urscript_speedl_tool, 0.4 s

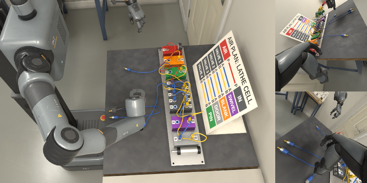R -54 1034 586, 4 100 5, 4 -5 100, 40, tips 17 8 116, 27 84 117, 6 44 75, -13 40 67. L -53 1015 1089, 0 100 1, -59 -1 80, 39, tips 17 -8 116, 27 -85 117, 6 -44 75, -13 -40 66. Base. Camera 1137, -4 84 54, 100 5 0

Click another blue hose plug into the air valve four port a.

speedl(in_tool([0.109, -0.051, 0.047, 0.22, 0.64, -0.08]), a=5) # right
rq_move(150) # right
set_thumb([0.000, 0.000, 0.000]) # right
set_index([0.000, 0.000, 0.000]) # right
set_middle([0.000, 0.000, 0.000]) # right
set_ring([0.000, 0.000, 0.000]) # right
speedl(in_tool([0.000, 0.000, 0.000, 0.00, 0.00, 0.00]), a=5) # left
rq_move(149) # left
set_thumb([0.000, 0.000, 0.000]) # left
set_index([0.000, 0.000, 0.000]) # left
set_middle([0.000, 0.000, 0.000]) # left
set_ring([0.000, 0.000, 0.000]) # left
set_base([0.000, 0.000, 0.000])
